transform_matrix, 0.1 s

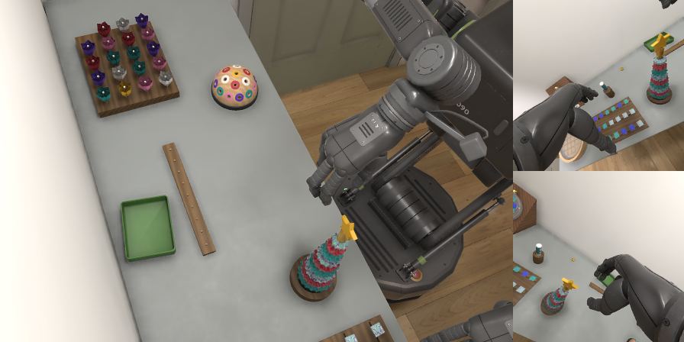R 565 14 349, 7 8 -99, 99 -16 6, 45, tips 15 17 125, 23 77 125, 6 77 125, -10 40 66, -21 39 60. L 534 277 293, -2 -8 -100, -98 20 0, 96, tips 15 12 123, 21 -106 124, 4 -106 125, -13 -107 122, -28 -104 102. Camera 901 168 978, -34 -34 -88, -82 56 9
right matrix: 0.155 0.986 0.068 0.565 0.984 -0.160 0.077 0.014 0.086 0.055 -0.995 0.349; gripper: 0.045; thumb: 0.015 0.017 0.125; index: 0.023 0.077 0.125; middle: 0.006 0.077 0.125; ring: -0.010 0.040 0.066; little: -0.021 0.039 0.060
left matrix: -0.203 -0.979 -0.016 0.534 -0.975 0.204 -0.084 0.277 0.085 -0.001 -0.996 0.293; gripper: 0.096; thumb: 0.015 0.012 0.123; index: 0.021 -0.106 0.124; middle: 0.004 -0.106 0.125; ring: -0.013 -0.107 0.122; little: -0.028 -0.104 0.102

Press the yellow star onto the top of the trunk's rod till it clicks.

right matrix: 0.155 0.986 0.066 0.557 0.984 -0.160 0.076 -0.039 0.085 0.053 -0.995 0.356; ring: -0.010 0.040 0.065; little: -0.022 0.039 0.060
left matrix: -0.203 -0.979 -0.016 0.534 -0.976 0.203 -0.082 0.277 0.084 -0.001 -0.996 0.293
